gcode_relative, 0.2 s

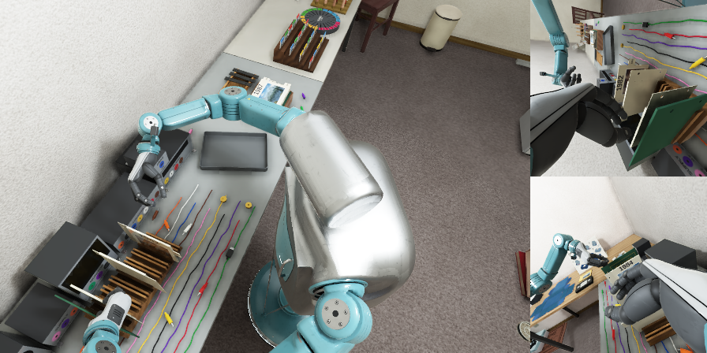R 498 -122 319, -57 73 -37, 82 55 -18, 22, tips 15 28 125, 24 66 125, 7 65 125. L 604 159 262, 64 -22 -74, 43 90 10, 15, tips 15 -32 124, 23 -62 125, 7 -62 125. Base. Camera 261 339 1110, -8 -55 -83, -100 7 5

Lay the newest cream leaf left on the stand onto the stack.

T1 G91 G1 X0.0 Y0.0 Z0.0 A0.0 B0.0 C0.0 S22.1
T2 G91 G1 X0.0 Y0.0 Z0.0 A0.0 B0.0 C0.0 S14.6
M100 (base) 5.0 7.1 -0.2
